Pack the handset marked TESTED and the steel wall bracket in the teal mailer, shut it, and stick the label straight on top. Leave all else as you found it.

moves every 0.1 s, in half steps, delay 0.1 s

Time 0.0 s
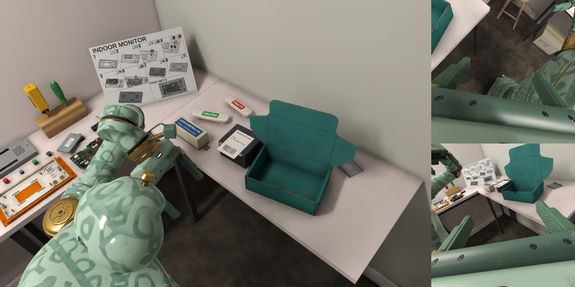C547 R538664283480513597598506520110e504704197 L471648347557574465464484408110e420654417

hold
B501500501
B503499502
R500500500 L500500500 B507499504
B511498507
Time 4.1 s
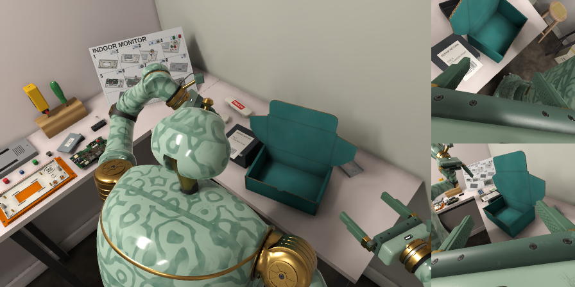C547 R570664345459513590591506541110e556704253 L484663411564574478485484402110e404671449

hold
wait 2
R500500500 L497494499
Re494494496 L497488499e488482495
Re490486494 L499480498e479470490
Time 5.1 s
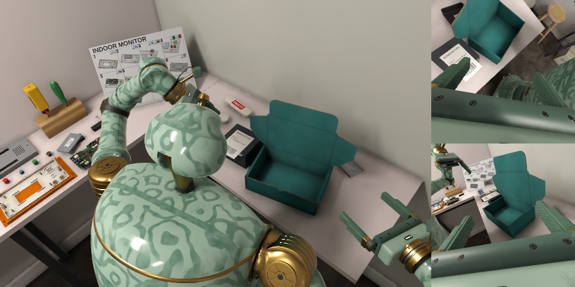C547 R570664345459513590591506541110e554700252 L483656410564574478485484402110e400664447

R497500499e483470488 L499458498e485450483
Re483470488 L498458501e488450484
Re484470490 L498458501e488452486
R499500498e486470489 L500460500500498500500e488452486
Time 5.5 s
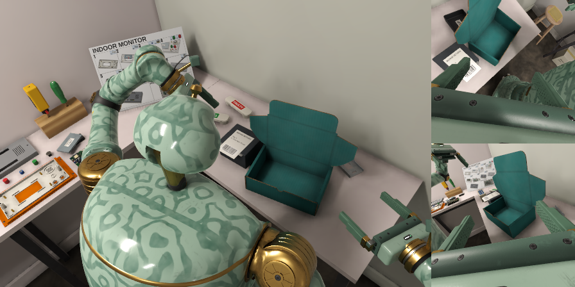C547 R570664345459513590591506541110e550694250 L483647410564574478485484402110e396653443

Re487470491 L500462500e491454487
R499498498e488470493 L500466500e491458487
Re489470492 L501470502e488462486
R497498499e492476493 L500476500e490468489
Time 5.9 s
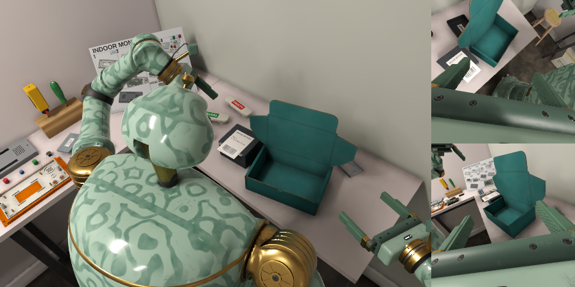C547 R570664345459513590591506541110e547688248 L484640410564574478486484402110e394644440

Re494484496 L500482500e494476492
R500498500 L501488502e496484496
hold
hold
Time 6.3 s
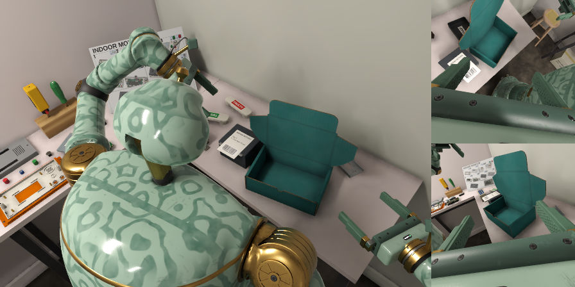C547 R570664345459513590591506541110e546684247 L484637410564574478486484402110e392638438

hold
R504508513499500498487
R510520529496498496500
R518538549490498494500
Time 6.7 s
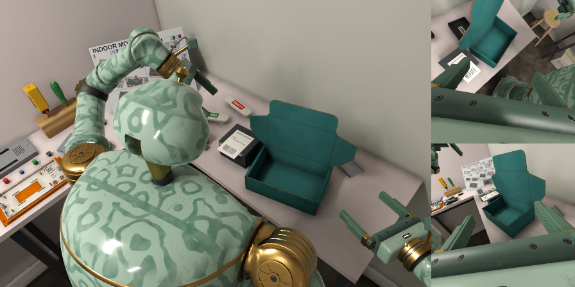C547 R571666347459514590591506541097e546684247 L484636410564574478486484402110e392638438

R523552565485500492500
R526558576483500488500
R528562580483498488500
R528562580481500489500
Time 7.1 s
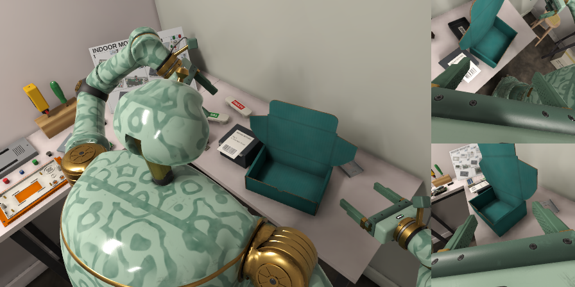C547 R576677361459526587591504542097e558681253 L484636410564574479486484402110e392638438

R529562582481500489500
R529564582483500488500
R531564581483500488500
R529562582482500486500
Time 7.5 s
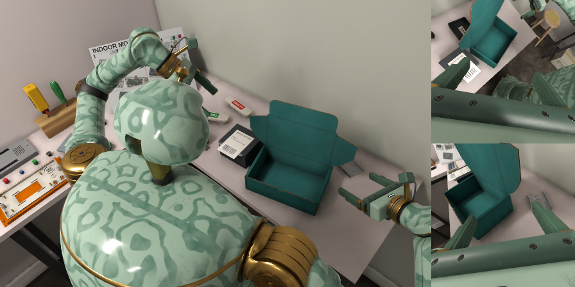C547 R582690379460540583591503542097e574676265 L484636410564574479486484402110e392638438

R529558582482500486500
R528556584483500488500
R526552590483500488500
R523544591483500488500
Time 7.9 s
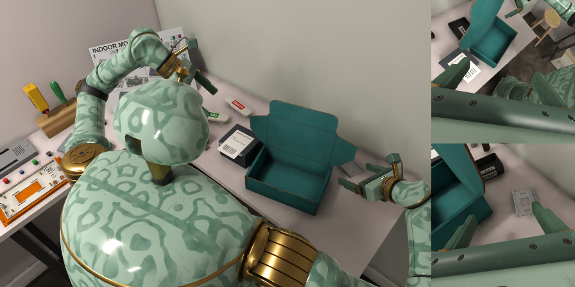C547 R588703396463553576590501543097e582677285 L484636410564574479486484402110e392638438

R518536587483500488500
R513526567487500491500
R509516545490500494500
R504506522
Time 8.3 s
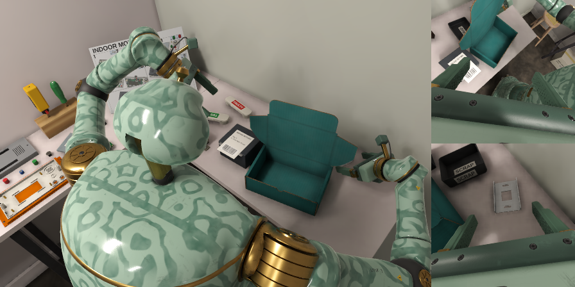C547 R592711412466563570590500543097e583678306 L484637411564574478486484402110e392638438

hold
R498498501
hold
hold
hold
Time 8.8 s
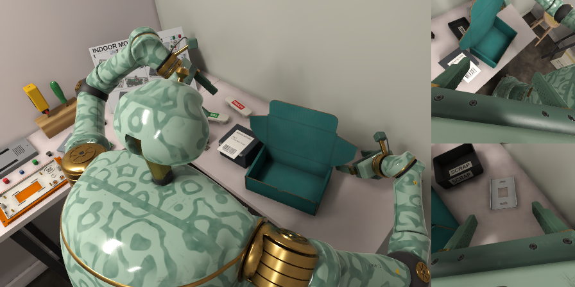C547 R593711414467564569590500543097e583678310 L484636410564574478486484402110e392638438

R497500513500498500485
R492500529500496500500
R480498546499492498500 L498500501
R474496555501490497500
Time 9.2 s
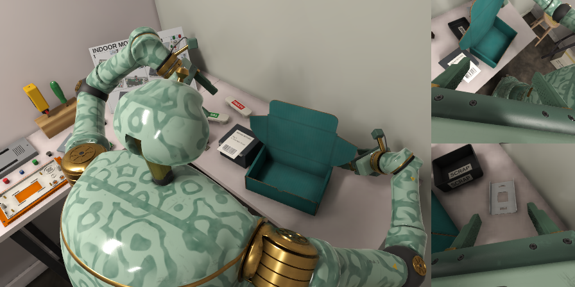C547 R591712418465564568589500545082e582678313 L484636410564574478486484402110e392638438

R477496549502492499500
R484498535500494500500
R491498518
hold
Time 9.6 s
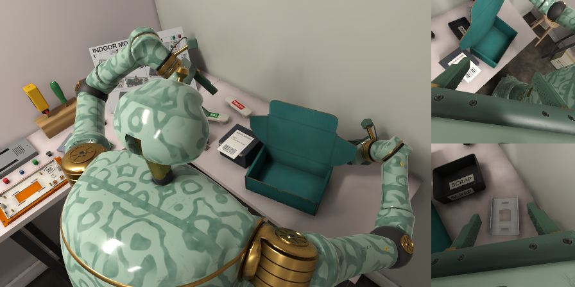C547 R587711428462564566587500550082e580677324 L484637411564574478486484402110e392638438

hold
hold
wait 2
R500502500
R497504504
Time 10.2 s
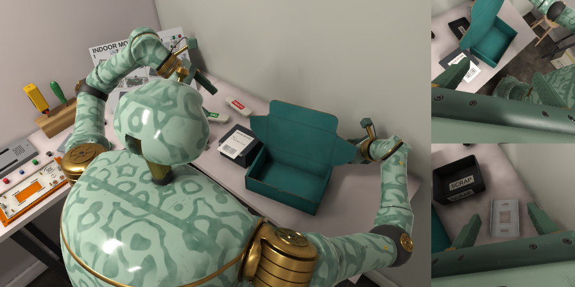C547 R587711428462564566587500550082e580677325 L484637411564574478486484402110e392638438

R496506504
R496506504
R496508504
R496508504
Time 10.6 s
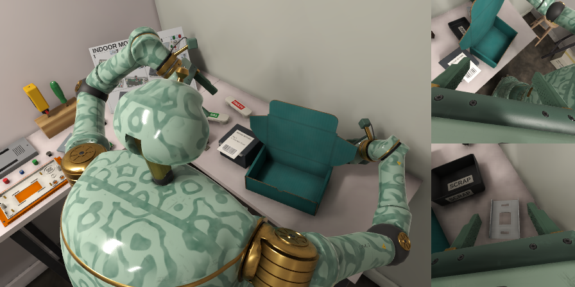C547 R586713429462564566587500550082e579677326 L484637411564574478486484402110e392638438

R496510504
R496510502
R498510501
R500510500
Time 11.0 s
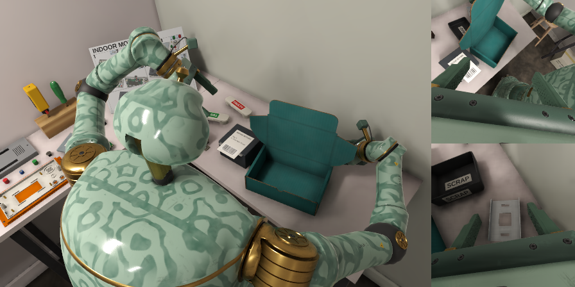C547 R586716430462564566587500550082e578678327 L484637411564574478486484402110e392638438

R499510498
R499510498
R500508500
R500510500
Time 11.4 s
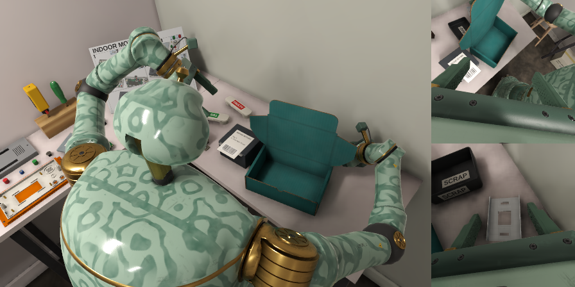C547 R586718430462564566587500550082e578679327 L484637411564574478486484402110e392638438

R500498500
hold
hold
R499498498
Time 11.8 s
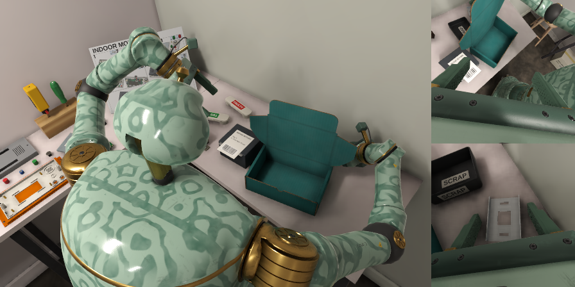C547 R586718430462564566587500550082e578679328 L484637411564574478486484402110e392638438

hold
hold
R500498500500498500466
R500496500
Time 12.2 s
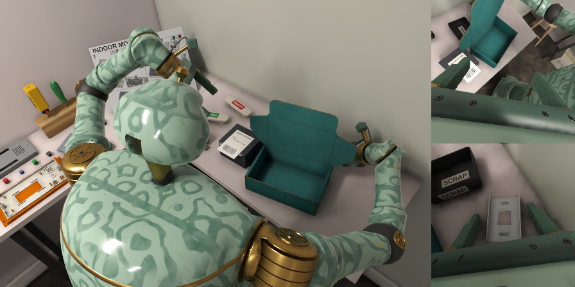C547 R586718430462564566587500550082e578679328 L484637411564574478486484402110e392638438

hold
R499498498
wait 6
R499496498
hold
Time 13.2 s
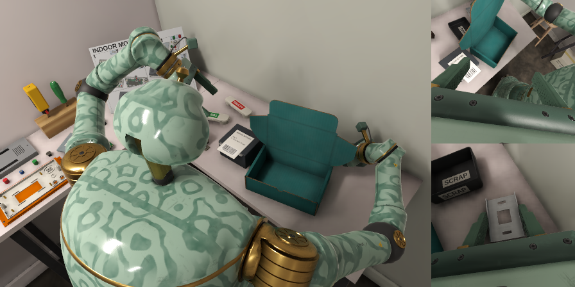C547 R586717430461564566586500551055e578678328 L484637411564574478486484402110e392638438

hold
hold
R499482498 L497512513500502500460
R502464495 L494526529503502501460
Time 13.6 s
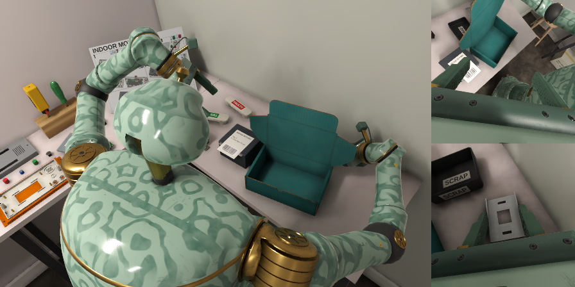C547 R585717430461564566586500551055e578678328 L484637411564573478485484402109e392638438

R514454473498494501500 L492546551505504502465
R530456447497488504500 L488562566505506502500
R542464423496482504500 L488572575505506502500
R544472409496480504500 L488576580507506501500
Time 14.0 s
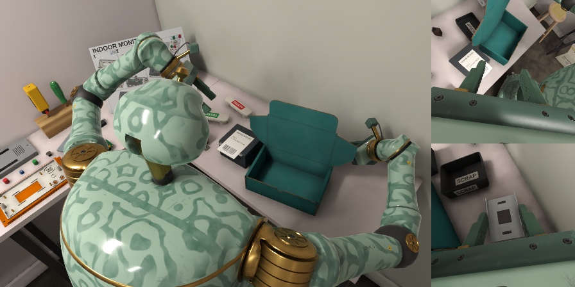C547 R590708422457565563583502555055e582674324 L482648423563575478482486403060e387643437

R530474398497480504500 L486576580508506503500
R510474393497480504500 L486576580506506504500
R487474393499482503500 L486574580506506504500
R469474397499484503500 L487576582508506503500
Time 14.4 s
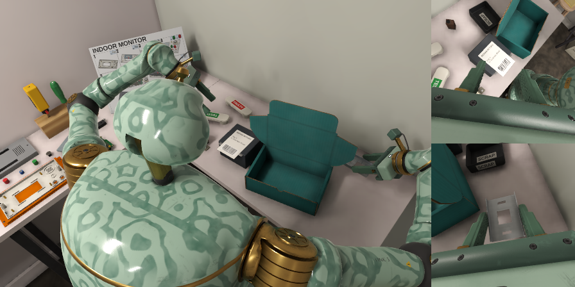C547 R594702401448565555575504566055e588669310 L479664440560577477477490403060e382648434

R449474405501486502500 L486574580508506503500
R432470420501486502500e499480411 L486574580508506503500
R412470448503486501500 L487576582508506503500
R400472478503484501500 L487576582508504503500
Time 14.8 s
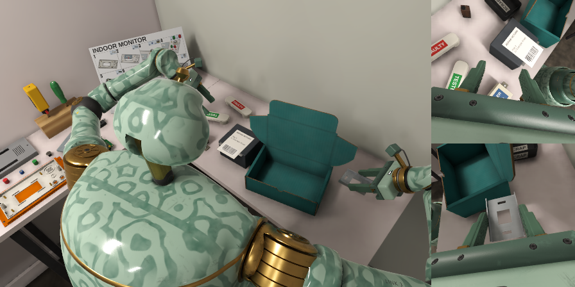C547 R580696383443565550567503574055e589663287 L476682459558579478471494404060e385653434

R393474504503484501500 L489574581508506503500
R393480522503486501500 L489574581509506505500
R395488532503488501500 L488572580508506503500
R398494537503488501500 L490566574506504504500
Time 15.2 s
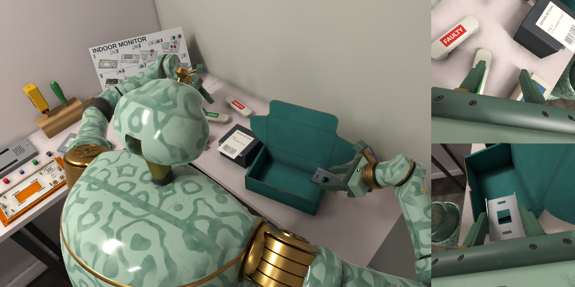C547 R561692386438565545560502580055e588665288 L474697474555581479467498406060e391656436

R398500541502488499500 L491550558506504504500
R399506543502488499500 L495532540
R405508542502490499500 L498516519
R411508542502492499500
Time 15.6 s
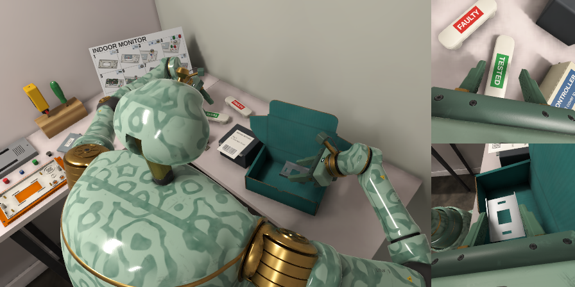C547 R539693395435565540553501585055e586672302 L472707485554582479464499407060e401657438

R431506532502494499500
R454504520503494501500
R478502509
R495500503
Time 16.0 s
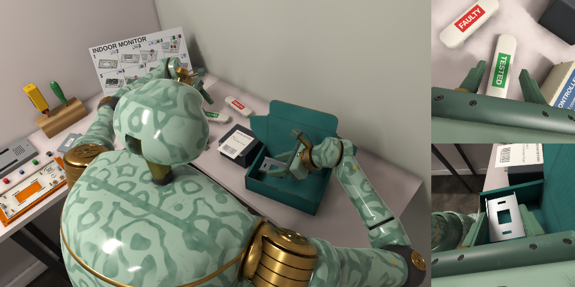C547 R526695401433564537549500587055e583678313 L472707485554582479464500407060e402657438

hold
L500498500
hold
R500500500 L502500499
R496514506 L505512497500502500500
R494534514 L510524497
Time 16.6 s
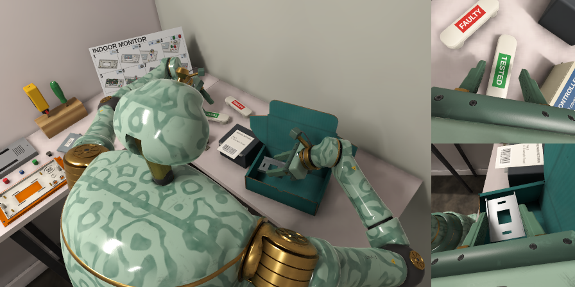C547 R526695402433564537549500587055e582678314 L472707486554582480464500407060e402657438

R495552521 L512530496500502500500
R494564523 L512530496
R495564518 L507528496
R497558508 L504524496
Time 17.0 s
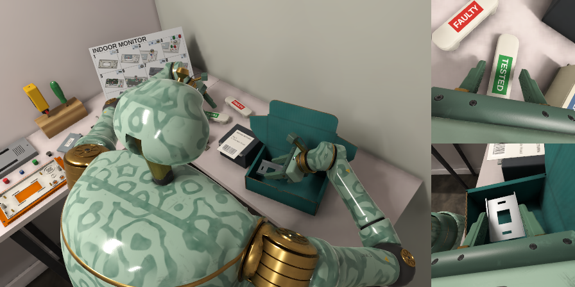C547 R525706406433564537549500587055e579682316 L475713485554582479463500407060e405660437

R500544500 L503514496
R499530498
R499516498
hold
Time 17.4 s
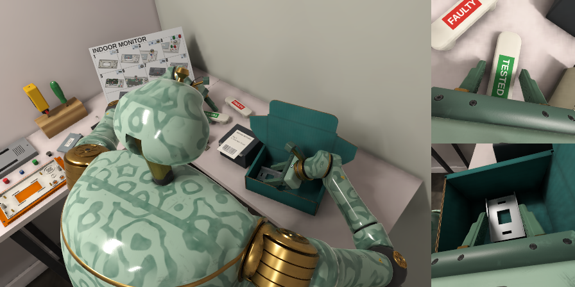C547 R525716407433564538549500587055e577686316 L476716485554582479463500407060e406661437

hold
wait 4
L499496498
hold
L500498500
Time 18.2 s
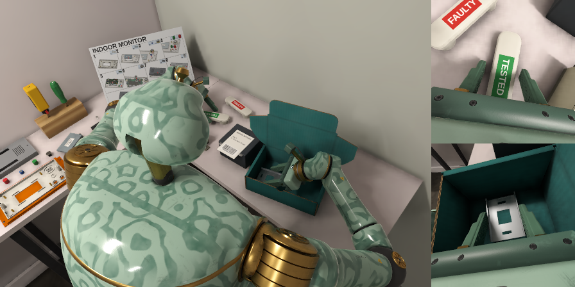C547 R525717407433564538549500587055e576686316 L475716485554582479463500407060e406661437

hold
R499500498500500500511 L500500500500500500473
L499498498
L499498498
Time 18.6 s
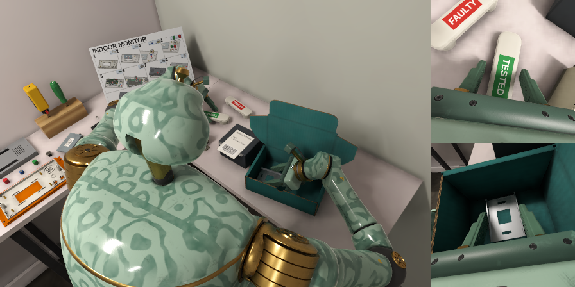C547 R525717407433564538549500587063e576686316 L475716485554582479463500407054e406661437

R500498500
hold
hold
hold
R499484498e499500503 L499480498
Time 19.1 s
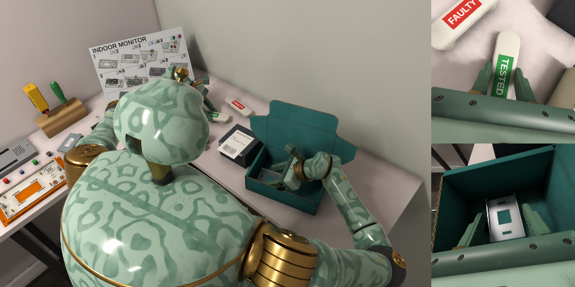C547 R525716407433564537549500587066e576686316 L475716485553582479463500407037e406661437

R499464498e504494503 L500460496
R502442495 L502440477499502498500
R508426489501500497500 L504428454496504497500
R523420469 L505422433496506497500
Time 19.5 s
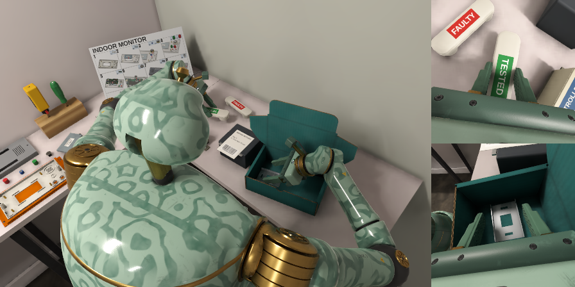C547 R525708406433564538549500587066e578684316 L476707482554582478463500407037e403659437

R538420450499500498500 L508422418495508498500
R553422445499502498500 L514430406494508496500
R564424448498502496500 L518438400494508496500
R570426461498500496500 L523452397
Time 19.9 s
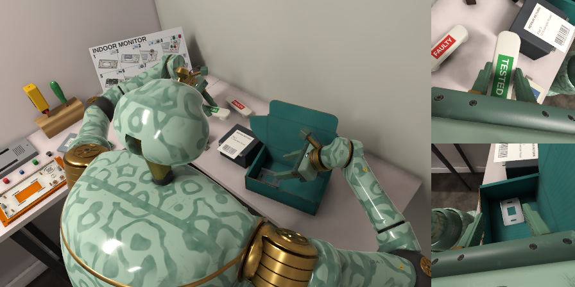C547 R534691397435566538550499587066e585675309 L478692464554580474458498409037e392655436

R575424472 L530462394497506499500
R579424479497498499500 L537472395500506500500
R579422483496500497500 L544478396500506500500
R577422489498500496500 L553486400
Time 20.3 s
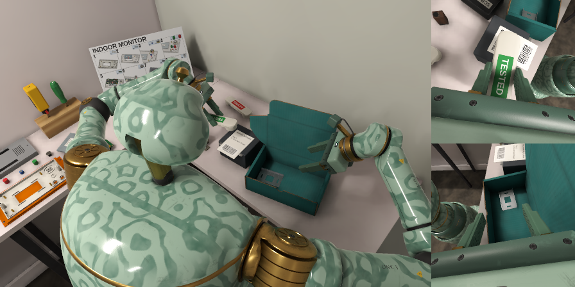C547 R552672390436568537550499587066e591661303 L486685440552580472455498411037e390655435

R577422493498500496500 L561490403500504500500
R576420505496500497500 L569496410
R571420518496500497500 L577502417502502499500
R565422533498498496500 L581508424502502499500
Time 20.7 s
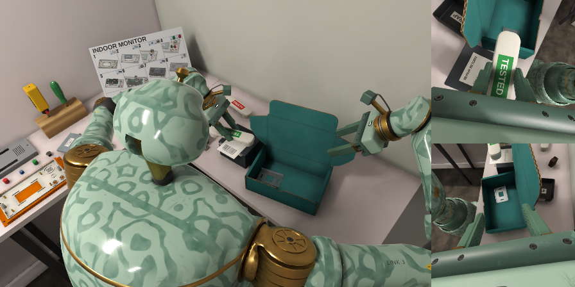C547 R566657390437569536550500587066e593653305 L498684423552581471453498412037e398657437

R558428541498498496500 L584512427502502499500e593520499
R544442534498500496500 L587518432503502501500e597522492
R528462524 L588524439
R513482513 L586528444502502499500
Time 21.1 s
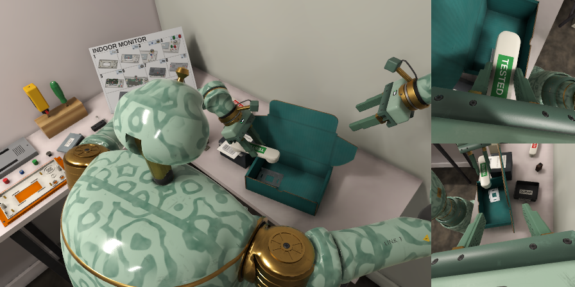C547 R577643397438570534548500587066e593641317 L516688408551581472452500412037e418661437

L582530449502502499500
R500498500 L566524461
L545516473
L521508488500500500500
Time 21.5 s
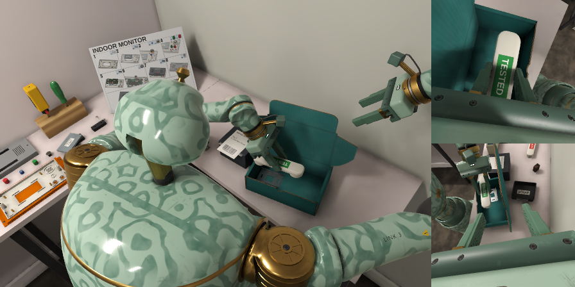C547 R579642398438570535549500587066e593639320 L532693399550582472451500413037e435664432

hold
hold
hold
R499500498 L508514503
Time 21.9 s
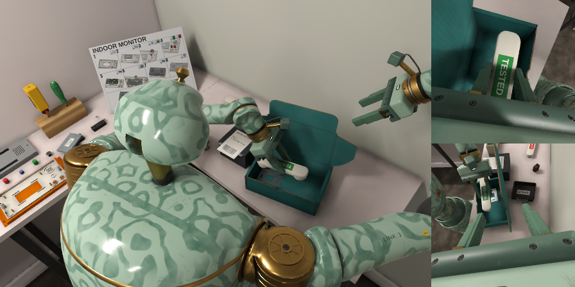C547 R578642398438570535549500587066e593639320 L534694398550582472451500413037e438664431

L518534505
L526552503
L527562505
L518564505
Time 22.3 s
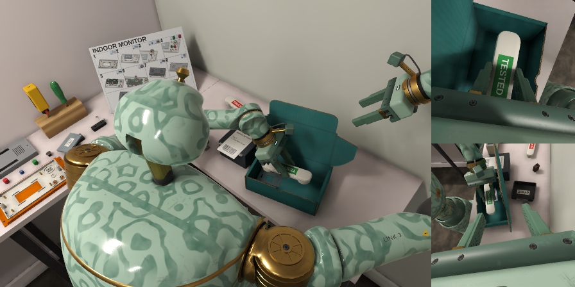C547 R578642398438570535549500587066e593639320 L538702398550582471451500413037e440667429

L508556503
L501546502
L500532500
L499514498
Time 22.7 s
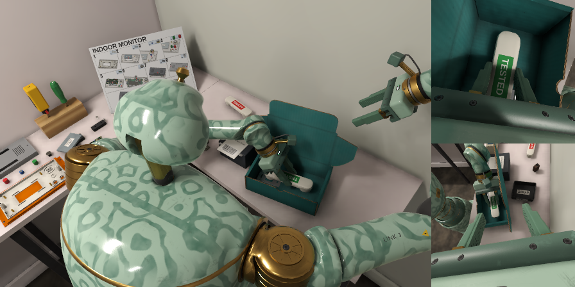C547 R578642398438570535549500587066e593639320 L540714399550582472451500413037e442673426

L499504498
hold
hold
L499498498500500500511
hold
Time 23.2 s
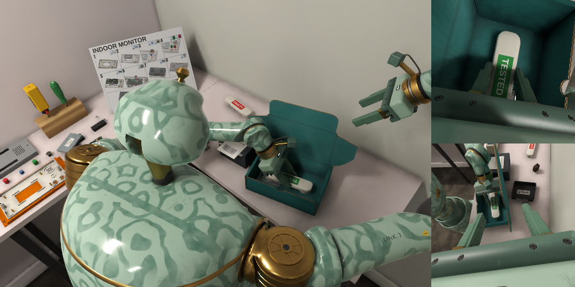C547 R578642398438570535549500587066e593639320 L540715399550582472451500413037e441674425

hold
hold
L500492500
L500478500
L497456499
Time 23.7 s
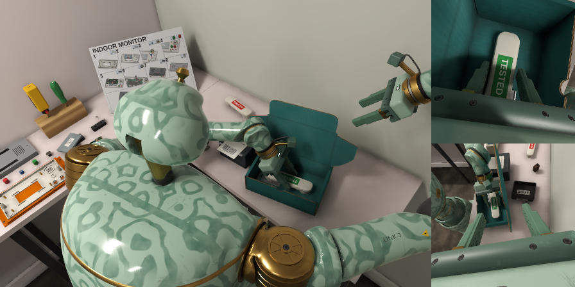C547 R578642398438570535549500587066e593639320 L540715399550582472451500413048e441673425

L496436497
L486424489503500501500
L466418477e487466520
L446424480
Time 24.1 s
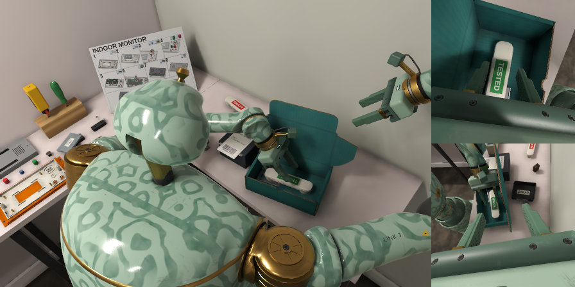C547 R578642398438570535549500587066e593639320 L538700397550582473451501413048e441666430

L431436496
L433454509
L446468509498500501500
L467480505
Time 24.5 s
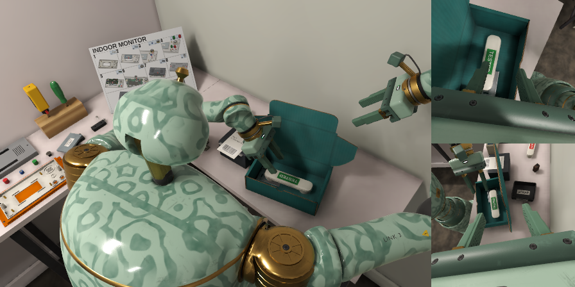C547 R578642398438570535549500587066e593639320 L526689397551582473451502413048e433662434

L487492502498500501500
L497498499
hold
hold
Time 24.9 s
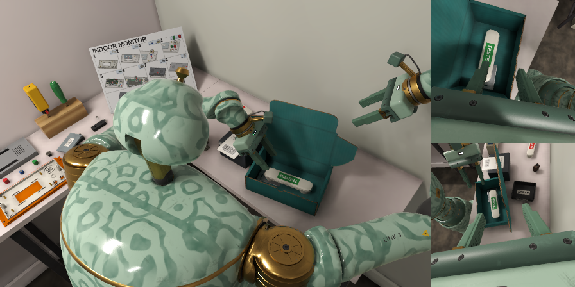C547 R578642398438570535549500587066e593639320 L522686397550582473451500413048e429661435

B498498500
B493493500
B485486500
B478480501
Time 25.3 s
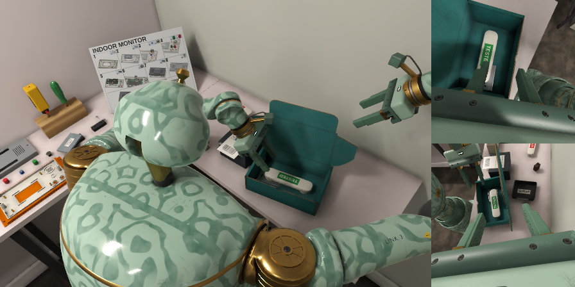C547 R579642396438571534549500587066e593639318 L523687395550582472451500413048e430661434

B472474501
B468470501
B465467501
B465467501
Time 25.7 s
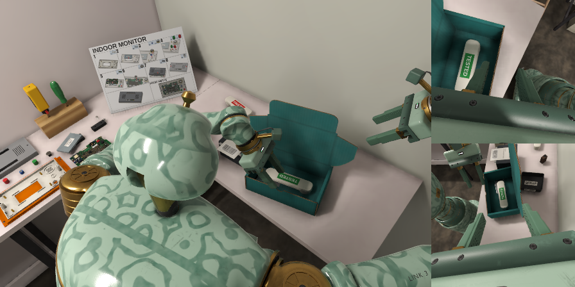C547 R583642380438570534548500588066e597639303 L526686379550582473452500412048e433661418

B466468501
B469472500
B474476500
B482483501
